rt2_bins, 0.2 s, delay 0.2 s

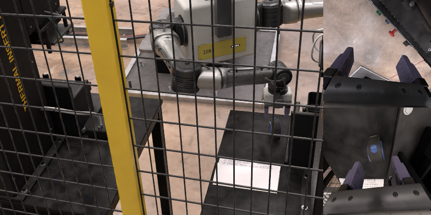R 455 76 103, 0 0 -100, 32 95 0, 62. L 440 451 188, 0 0 -100, 0 -100 0, 94. Base. Camera 1781 -599 1194, -80 15 -58, 24 97 -9

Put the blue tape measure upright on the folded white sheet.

0 127 128 102 128 128 131 88 128 128 128 128 128 128 0 128 128 128
